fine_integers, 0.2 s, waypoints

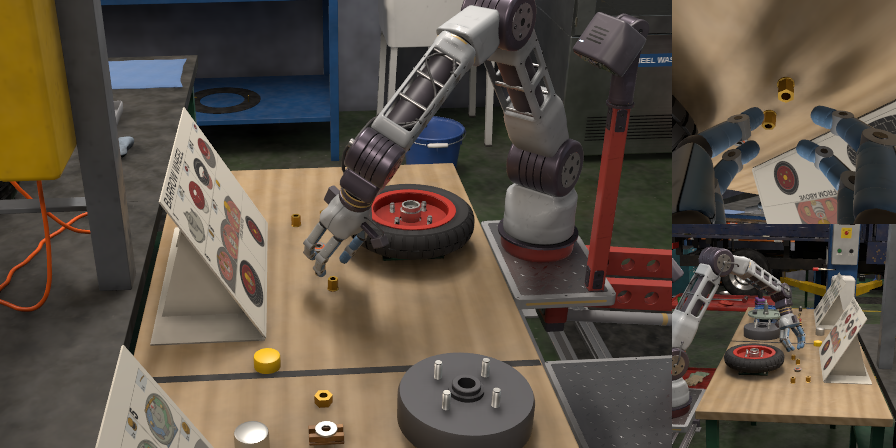R 800 318 64, 30 -33 -90, 72 69 -1, 43, tips 18 -26 146, 18 33 146, -18 20 146, -18 -34 146. Base. Camera 869 1739 866, -5 -89 -46, -100 6 -1
79983,31816,6376,10612,24975,-2665,4300,1839,-2586,14632,1842,3314,14604,-1842,1986,14578,-1842,-3352,14644,0,0,0

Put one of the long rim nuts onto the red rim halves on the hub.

80086,31986,5754,10808,24735,-2598,3588,1839,-2359,14644,1842,2714,14704,-1842,2366,14616,-1842,-2752,14644,6,12,6
